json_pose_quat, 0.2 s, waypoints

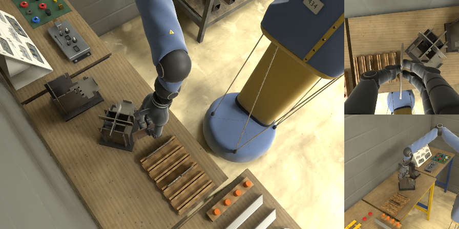R 794 -191 256, 24 -7 -97, -29 -96 0, 0, tips 0 -11 176, 15 9 178, -15 9 177. Base. Camera 1037 78 1187, -34 -24 -91, -70 71 8
{"arm": {"position": [0.794, -0.191, 0.256], "rotation": [0.017, 0.981, -0.145, 0.125], "gripper": 0.000, "thumb": [0.000, -0.011, 0.176], "index": [0.015, 0.009, 0.178], "middle": [-0.015, 0.009, 0.177]}, "base": [0.000, 0.000, 0.000]}

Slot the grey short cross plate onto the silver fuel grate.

{"arm": {"position": [0.805, -0.234, 0.268], "rotation": [0.041, 0.955, -0.267, 0.119], "thumb": [0.000, 0.011, 0.164], "index": [0.015, -0.010, 0.169], "middle": [-0.015, -0.007, 0.169]}}
